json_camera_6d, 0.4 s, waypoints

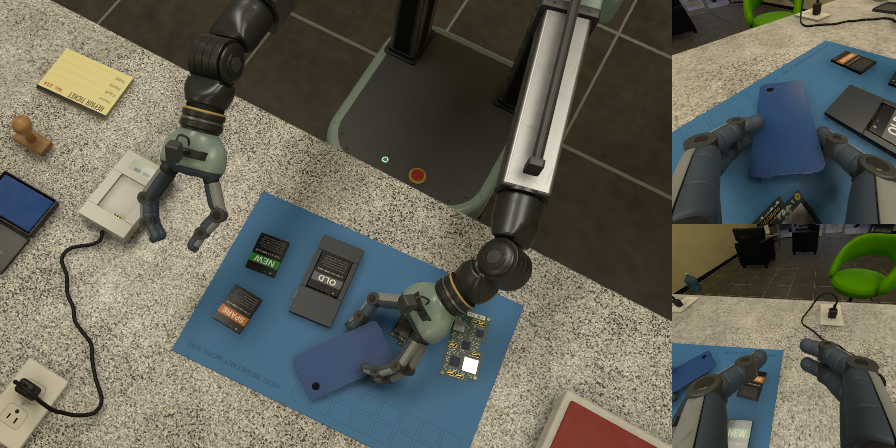R -220 16 1032, -24 96 11, -96 -26 12, 36, tips 0 -27 146, 12 25 146, -12 26 146. L 44 187 1120, -77 53 34, -34 -80 49, 62, tips 0 44 145, 12 -29 146, -12 -41 147. Camera 1117, 3 -42 -91
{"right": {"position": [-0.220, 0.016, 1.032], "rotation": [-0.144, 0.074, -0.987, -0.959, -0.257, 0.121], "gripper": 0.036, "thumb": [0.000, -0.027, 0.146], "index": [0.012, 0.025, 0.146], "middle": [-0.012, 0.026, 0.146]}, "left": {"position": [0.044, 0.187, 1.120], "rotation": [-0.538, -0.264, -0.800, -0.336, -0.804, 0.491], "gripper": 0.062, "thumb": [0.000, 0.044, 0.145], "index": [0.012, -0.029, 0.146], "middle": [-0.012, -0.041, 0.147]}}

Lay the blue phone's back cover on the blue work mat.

{"right": {"position": [-0.220, 0.015, 1.032], "rotation": [-0.145, 0.074, -0.987, -0.959, -0.256, 0.121], "gripper": 0.036, "thumb": [0.000, -0.028, 0.146], "index": [0.012, 0.025, 0.146], "middle": [-0.012, 0.026, 0.146]}, "left": {"position": [0.044, 0.187, 1.120], "rotation": [-0.539, -0.264, -0.800, -0.336, -0.804, 0.491], "gripper": 0.090, "thumb": [0.000, 0.064, 0.145], "index": [0.012, -0.055, 0.147], "middle": [-0.012, -0.059, 0.147]}}
